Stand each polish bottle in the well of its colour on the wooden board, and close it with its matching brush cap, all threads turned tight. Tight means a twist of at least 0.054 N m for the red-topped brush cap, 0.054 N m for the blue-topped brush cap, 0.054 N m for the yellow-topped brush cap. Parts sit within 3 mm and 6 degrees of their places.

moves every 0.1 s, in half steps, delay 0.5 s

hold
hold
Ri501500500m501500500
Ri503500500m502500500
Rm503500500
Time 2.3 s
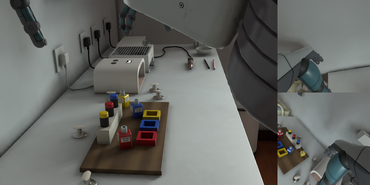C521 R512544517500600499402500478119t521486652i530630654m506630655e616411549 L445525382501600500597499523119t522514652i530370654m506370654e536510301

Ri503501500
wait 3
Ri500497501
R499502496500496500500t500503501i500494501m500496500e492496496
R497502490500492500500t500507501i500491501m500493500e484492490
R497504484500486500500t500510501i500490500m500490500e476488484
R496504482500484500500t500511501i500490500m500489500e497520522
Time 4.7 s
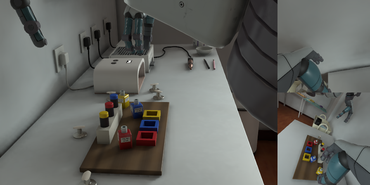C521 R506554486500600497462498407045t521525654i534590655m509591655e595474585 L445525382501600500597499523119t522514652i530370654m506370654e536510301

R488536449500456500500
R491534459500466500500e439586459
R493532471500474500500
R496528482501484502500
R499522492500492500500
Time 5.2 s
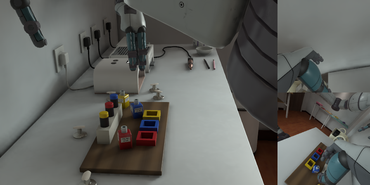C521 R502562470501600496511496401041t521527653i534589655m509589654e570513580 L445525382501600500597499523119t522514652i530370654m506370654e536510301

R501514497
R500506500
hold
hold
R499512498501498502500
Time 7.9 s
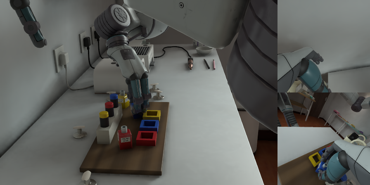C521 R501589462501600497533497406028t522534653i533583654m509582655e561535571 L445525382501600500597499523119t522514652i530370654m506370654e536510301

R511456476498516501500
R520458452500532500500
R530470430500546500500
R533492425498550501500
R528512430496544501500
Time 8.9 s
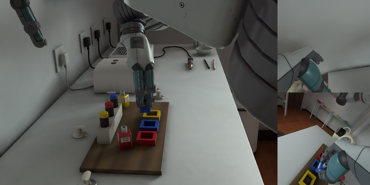C521 R508579444500600497494497400025t522536653i534581654m509582654e560534571 L445525382501600500597499523119t522514652i530370654m506370654e536510301

hold
hold
R499504503498502501500
R497508505498504501500
R499508503498504501500
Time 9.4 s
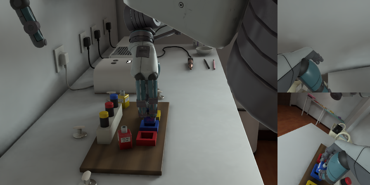C521 R509583441500600496487496401025t522536653i534581654m509582654e561536571 L445525382501600500597499523119t522514652i530370654m506370654e536510301

R498508501
R500510500
R500510500
R500510500
R500510500
R500512500
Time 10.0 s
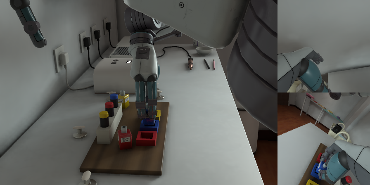C521 R509584442499600494485494401025t522536653i534581654m509582654e562535572 L445525382501600500597499523119t522514652i530370654m506370654e536510301

R500510500
R500508500
R500508500
Rt503515496
hold
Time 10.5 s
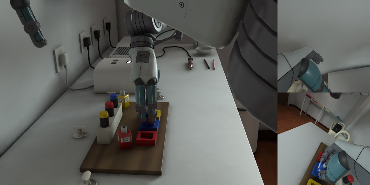C521 R509587442500600494485494401025t521536653i534581654m509582654e562536572 L445525382501600500597499523119t522514652i530370654m506370654e536510301

hold
Rt502511497i499494499m499494498
Rt500504499i500498499m500498499
R500498500t500499500i500501500m500501500
R500496500
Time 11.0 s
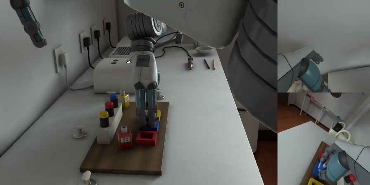C521 R509589442499600495485495401025t522536653i534581654m509582654e563537572 L445525382501600500597499523119t522514652i530370654m506370654e536510301

R500488500i500501500m500501500
R499476498t500499500i500501500m500501500
R496460493502496499500t500497500i500503500m500503500
R486448481502492499500t500493500i500506500m500506500e464506480
R467454456502480499500m500505500
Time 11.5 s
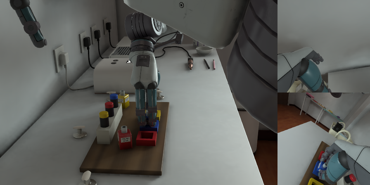C521 R509589442499600495485495401028t522534653i534582654m509583654e563537572 L445525382501600500597499523119t522514652i530370654m506370654e536510301

R451468432502468499500i500503500
R445484419501464497500
R447496425502466499500
R462504445502474499500
R479510467500484500500
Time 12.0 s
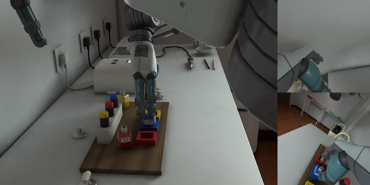C521 R507579439499600495489495401037t522530653i534587654m509587654e555539566 L445525382501600500597499523119t522514652i530370654m506370654e536510301

R491508484
R499502496501498502500
R500500500
hold
hold
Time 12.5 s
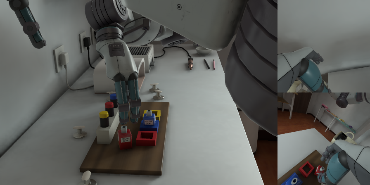C521 R495577421502600497518496402041t522527653i534589654m509589654e535552544 L445525382501600500597499523119t522514652i530370654m506370654e536510301

hold
Re498484507
Re492464515
Re490454520
Re491456519
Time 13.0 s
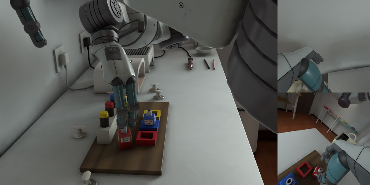C521 R494578420501600497520497402041t522527653i534589654m509589654e535552543 L445525382501600500597499523119t522514652i530370654m506370654e536510301

Re491452518
Re490450516
Re492454515
Re495466510
R499500503
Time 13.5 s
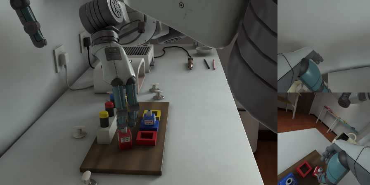C521 R494578420501600497520497402041t522527653i534589654m509589654e533544547 L445525382501600500597499523119t522514652i530370654m506370654e536510301

hold
hold
hold
R501512497497500499500
R501524497
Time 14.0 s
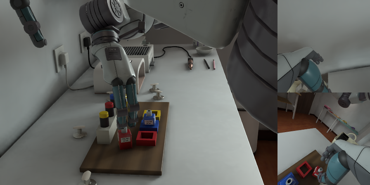C521 R494578420501600497520497402041t522527653i534589654m509589654e531534549 L445525382501600500597499523119t522514652i530370654m506370654e536509301

R502538499
R500542500
R499536498
R500524500
R500512500
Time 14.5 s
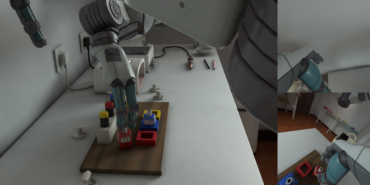C521 R494580420502600496520496402041t522527653i534589654m509589654e531535550 L445525382501600500597499523119t522514652i530370654m506370654e536510301

hold
hold
hold
R498500501t500503500i499498500m500497500
R498502501t500505500i499495500m500495500
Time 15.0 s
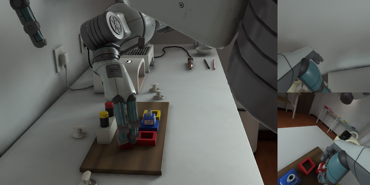C521 R494588420502600496520496402041t522527653i534589654m509589654e533539549 L445525382501600500597499523119t522514652i530370654m506370654e536510301

Ri500491500
R500500500i500497500m500495500
Rt500503500i500497500m500495500
Ri500498500
Rt500503500
R500498500i500501500
R500490500t500509498i499498499m500496498
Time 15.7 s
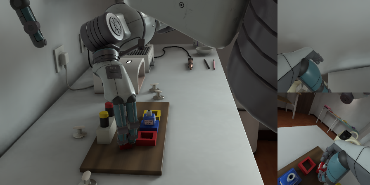C521 R494588420502600496520496402031t522532653i534582654m509584654e533539549 L445525382501600500597499523119t522514652i530370654m506370654e536510301

R503480501498502501500t501515496i499495498m499493497
R514470506498512501500t501515496i499493498m499492497
R531466513500522500500t501515496i499492498m499491497e522470535
R548474520501534502500
R558486524501542502500
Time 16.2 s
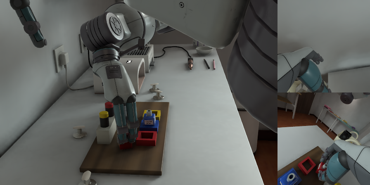C521 R494588420502600496520496402028t522533653i534582654m509581655e532538549 L445525382501600500597499523119t522514652i530370654m506370654e536510301

R548500520498534501500
R531508511498522501500
R514510504
R503504501
R500500500500500500500
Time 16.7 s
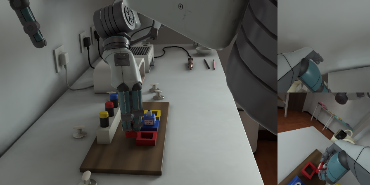C521 R502581423500600496500496400025t522535653i533581654m509580654e540532559 L445525382501600500597499523119t522514652i530370654m506370654e536510301

R500500500
hold
hold
R500504500499498498500
R500508500501494497500
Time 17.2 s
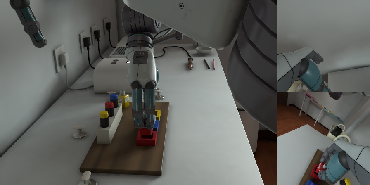C521 R507582425499600495486495401025t522535653i533581654m509580654e544531563 L445525382501600500597499523119t522514652i530370654m506370654e536510301

R500510500
R500508500
R500510500t500515496
R500510500
R500510500
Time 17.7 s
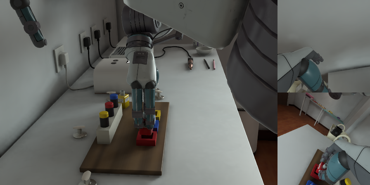C521 R507583425499600495487495401025t522535653i533581654m509580654e544531562 L445525382501600500597499523119t522514652i530370654m506370654e536510301

R500508500
R500510500
R500510500
R500508500
R500508500
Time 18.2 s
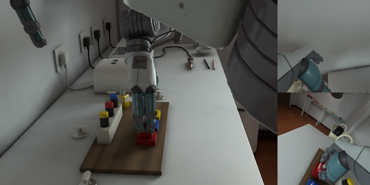C521 R507586425500600496488496401025t522535653i533581654m509580654e544532562 L445525382501600500597499523119t522514652i530370654m506370654e536510301

hold
hold
hold
Rt500511497i500495499m500494498
R500500500t500504499i500498499m500498499
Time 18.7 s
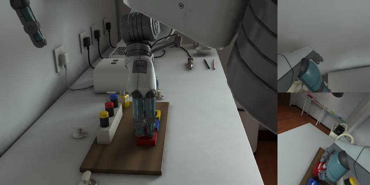C521 R507588425500600496488496401025t522535653i533581654m509580654e544533562 L445525382501600500597499523119t522514652i530370654m506370654e536510301

R500498500t500499500i500501500m500501500
R500496500
R500488500i500501500m500501500
R501476502t500499500i500501500m500501500
R497460509t500497500i500503500m500503500
R492448521t500494500i500506500m500507500
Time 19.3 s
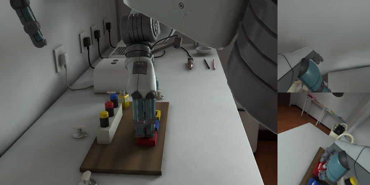C521 R507588425500600496488496401027t521534653i533581654m509581654e544533562 L445525382501600500597499523119t522514652i530370654m506370654e536510301

R484448549i500506501e524452530
R476458577500502500500
R469470596
R468482605
R465490608
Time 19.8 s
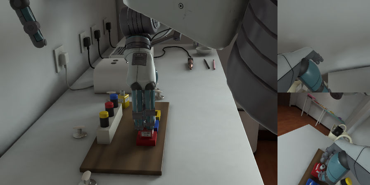C521 R506580427499600496488496401034t521530653i533585654m509585654e545530563 L445525382501600500597499523119t522514652i530370654m506370654e536510301

R465494608501502497500
R465500608
R466506605500502500500
R468512596
R474518584502502499500
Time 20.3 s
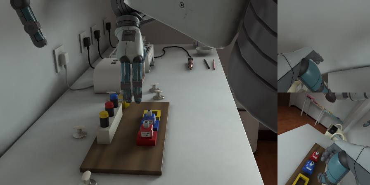C521 R499573452499600495488495401042t521527653i533589655m509589654e561515576 L445525382501600500597499523119t522514652i530370654m506370654e536510301

R481520559
R489520533
R494514514
hold
hold
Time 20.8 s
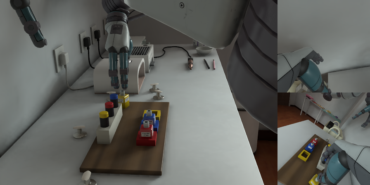C521 R490575479500600495486495401042t521527653i533589655m509589654e573506582 L445525382501600500597499523119t522514652i530370654m506370654e536510301

hold
R503496497500510500500
R505494494500520500500
R508496491501532502500
R509498489501540502500
R508500491501538502500
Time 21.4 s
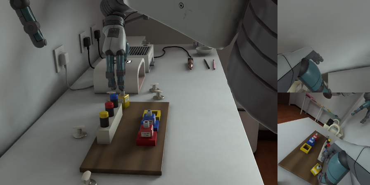C521 R488578483500600496486496401042t521527653i533589655m509589654e574505583 L445525382501600500597499523119t522514652i530370654m506370654e536510301

R506502492499528503500
R503502497498514501500
hold
hold
hold
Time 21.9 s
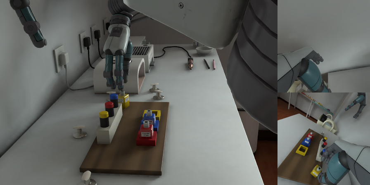C521 R490577481499600497461496408042t521527653i533589655m509589654e580500585 L445525382501600500597499523119t522514652i530370654m506370654e536510301

R500514500
R498528501
R498540501
R498544501
R501538502
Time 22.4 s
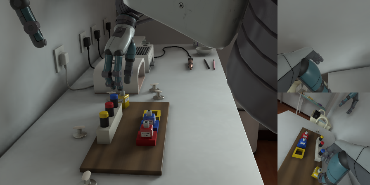C521 R490577481498600496453496412042t521527653i533589655m509589654e581499585 L445525382501600500597499523119t522514652i530370654m506370654e536510301

R501526502
R500514500
hold
hold
hold
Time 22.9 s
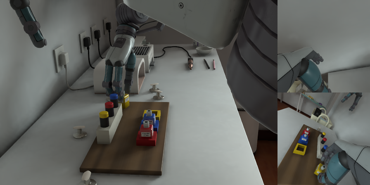C521 R490587481498600496453496412042t521527653i533589655m509589654e579502584 L445525382501600500597499523119t522514652i530370654m506370654e536510301

Rt500503500i500496500m500497500
R502500499t500505500i500495500m500495500
Ri500495500
R500498500t500503500i500495500m500495500
Rt500503500i500495500m500495500
hold
Rt500503500
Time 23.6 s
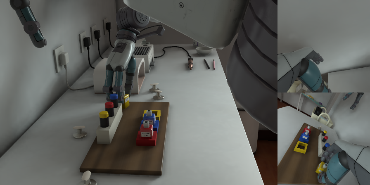C521 R490589481498600496453496412039t521528653i533587655m509588654e579503584 L445525382501600500597499523119t522514652i530370654m506370654e536510301

R500498500i500498499
R502490499t501509498i500495498m500496498
R505478496t501515496i499492498m500493497
R517470480502492499500t501515496
R534470462502482499500t501515496i499492498m500492497
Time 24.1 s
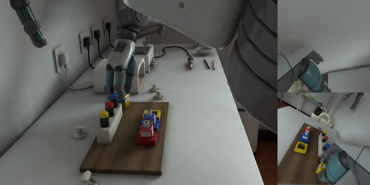C521 R490589481498600496453496412028t522532653i533581655m509581655e579502584 L445525382501600500597499523119t522514652i530370654m506370654e536510301

R553476441500474500500m499492498
R564484429500468500500t501514497m499493498
R567494426500468500500
R560502433499470498500t501513497i499493498
R544508448499478498500t501512497m500494498e472524490
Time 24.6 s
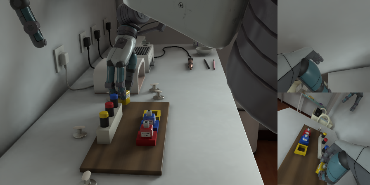C521 R493584478498600497456496410025t522534653i534580655m509580654e579502584 L445525382501600500597499523119t522514652i530370654m506370654e536510301

R528510468499486498500t501511497i499494498m500495498
R512506486i499494499
Rt501510498
R502500499
hold
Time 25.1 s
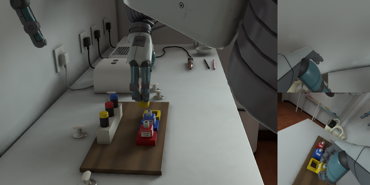C521 R509581461499600497482496402025t522534653i534579654m509580654e572508582 L445525382501600500597499523119t522514652i530370654m506370654e536510301

Rt501509498i499495499m500496499
R499504498499500503500i500496499
R499508496499502503500t501508498
R499508496m500497499
R499508498t501507499
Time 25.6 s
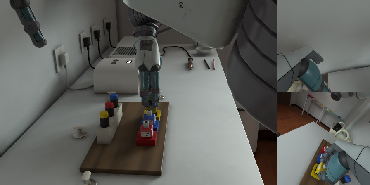C521 R512583458500600496486496401026t521533653i534579655m509580654e571509581 L445525382501600500597499523119t522514652i530370654m506370654e536510301

R500510500i499497499
R502510499
R502510499
R500510500
R500510500
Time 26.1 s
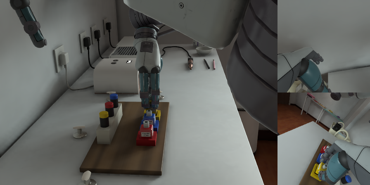C521 R511584457498600496485496401026t522533653i534579655m509580655e571510581 L445525382501600500597499523119t522514652i530370654m506370654e536510301

R500508500
R500508500
R500508500
hold
hold
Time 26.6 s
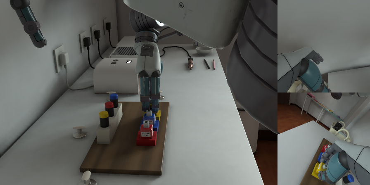C521 R512587457499600496485496401026t522533653i534579655m509580654e571511581 L445525382501600500597499523119t522514652i530370654m506370654e536510301

Rt501505499i500497499m500498499
Rt500502500i500499500m500499500
R498500501t500499500i500501500m500501500
R500498500
R500490500t500499500i500501500m500501500
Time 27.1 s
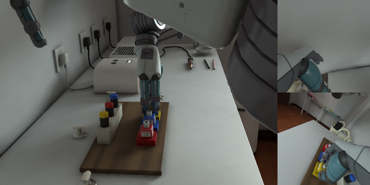C521 R512588457499600496485496401028t522532653i534581655m509581655e570511581 L445525382501600500597499523119t522514652i530370654m506370654e536510301

R500478500t500499500i500501500m500501500
R497462497500496500500t500497500i500503500m500503500
R492452494500488500500t500494500i500507500m500507500
R481456485500466500500t500496500
R469462474502442499500t500499500
R458470465502426499500e394566437
R452478461501418497500e377568417
R451484459501414497500e372564402
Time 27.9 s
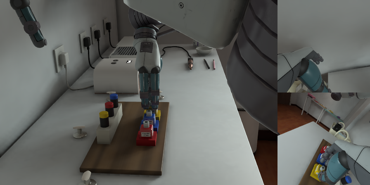C521 R511581456498600496489496401035t521529653i534584655m509584655e570510581 L445525382501600500597499523119t522514652i530370654m506370654e536510301

R453488458502414499500e375554389
R453492458504414499500e381542382
R453496456504414499500e389532376
R453498456504414501500e399520373
R453500456504414501500e408502374
